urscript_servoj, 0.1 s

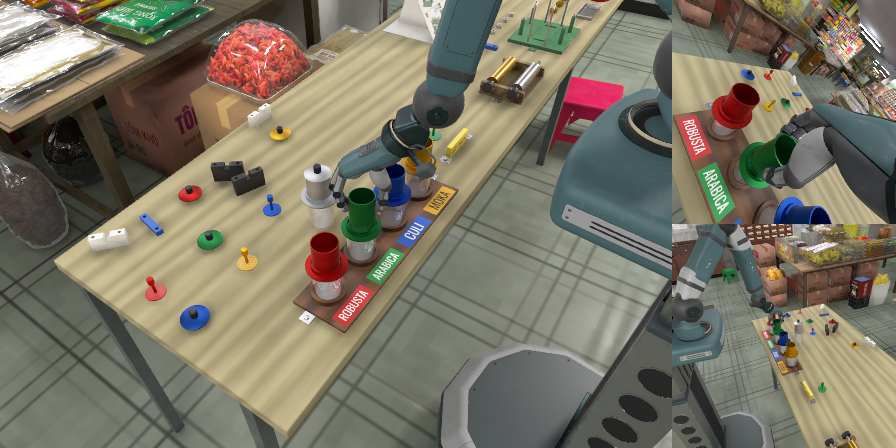R joints -31 35 134 -27 0, 430 244 144, 1 0 -100, 85 52 1, 42, tips 16 15 124, 24 73 125, 6 73 126. Torso joints 771. Base. Camera -3 754 775, 49 -50 -71, -75 -66 -5
servoj([-0.5493, 0.6051, 2.3475, -0.4685, -0.0042])
rq_move(142)
set_thumb([0.016, 0.015, 0.124])
set_index([0.024, 0.073, 0.125])
set_middle([0.006, 0.073, 0.126])
set_torso([0.771])
set_base([0.000, 0.000, 0.0000])

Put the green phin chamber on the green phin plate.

servoj([-0.5458, 0.6216, 2.3387, -0.4758, -0.0067])
rq_move(181)
set_thumb([0.016, 0.027, 0.123])
set_index([0.024, 0.069, 0.124])
set_middle([0.006, 0.067, 0.123])
set_base([0.000, 0.000, -0.0002])
